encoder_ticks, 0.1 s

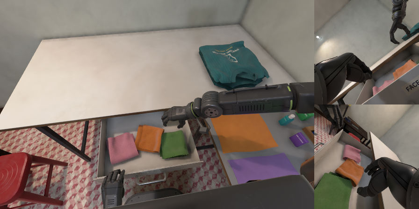R joints 80 58 -116 120 71 -21 -5, 396 -118 842, 3 10 -99, 34 93 10, 44, tips 12 11 104, 18 68 105, 3 68 105, -11 68 102, -23 69 92. L joints -49 25 -36 122 -123 -44 121, 241 100 823, 77 -10 -63, -63 2 -77, 0, tips 12 -35 105, 18 -43 106, 3 -42 105, -11 -42 103, -23 -44 92. Torso joints 732. Base. Head -9 54. Camera 123 -11 1393, 58 -9 -81, -15 -99 0
2960,2711,726,3408,2855,1814,1986,44,12,11,104,18,68,105,3,68,105,-11,68,102,-23,69,92,1486,2337,1638,3431,648,1543,3423,0,12,-35,105,18,-43,106,3,-42,105,-11,-42,103,-23,-44,92,732,0,0,2048,1950,2666

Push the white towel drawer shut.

2960,2711,727,3408,2855,1814,1986,44,12,11,104,18,68,106,3,68,105,-11,68,102,-23,70,92,1547,2338,1569,3250,530,1359,3559,0,13,-39,104,18,-41,105,4,-41,104,-11,-42,103,-23,-45,92,732,0,0,2048,1950,2666
